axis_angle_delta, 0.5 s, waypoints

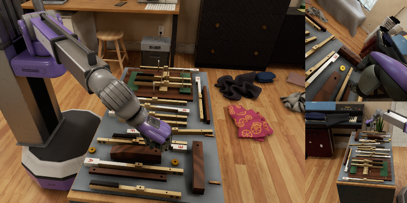R 661 -518 122, 1 1 -100, 100 0 1, 13, tips 15 25 122, 15 70 123, 6 36 87, -9 31 78, -18 32 70. Base. Camera 697 -987 663, -9 79 -61, 99 12 0

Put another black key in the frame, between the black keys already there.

position: -4.3 -9.4 -2.6; rotation: -0.61 0.52 -0.60 0.8; gripper: 1.3; thumb: 0.0 0.0 0.0; index: 0.0 0.0 0.0; middle: 0.0 0.0 0.0; ring: 0.0 0.0 -0.1; little: 0.0 0.0 0.1
base: 0.0 0.0 0.0
